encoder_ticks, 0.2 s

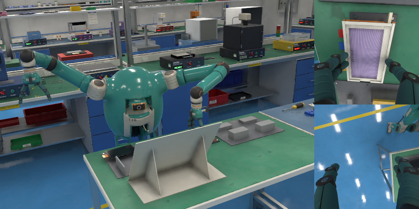R joints 89 146 -56 98 -57 106 77, 222 -575 323, 1 0 -100, 0 100 0, 126, tips 0 -75 146, 12 74 147, -12 74 147. L joints 106 92 -85 129 -83 77 69, 388 278 63, -4 -1 -100, 99 17 -4, 87, tips 0 53 146, 12 -51 147, -12 -51 147. Torso joints 403. Base. Camera 1967 -358 824, -91 24 -33, 27 96 -5
3062,3711,1413,3166,1402,3251,2919,126,0,-75,146,12,74,147,-12,74,147,3257,3097,1078,3519,1107,2921,2836,87,0,53,146,12,-51,147,-12,-51,147,403,0,0,2048

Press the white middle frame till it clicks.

3061,3711,1413,3165,1402,3251,2919,126,0,-75,146,12,74,147,-12,74,147,3257,3097,1078,3519,1107,2921,2836,90,0,54,146,12,-53,147,-12,-53,147,403,0,0,2048
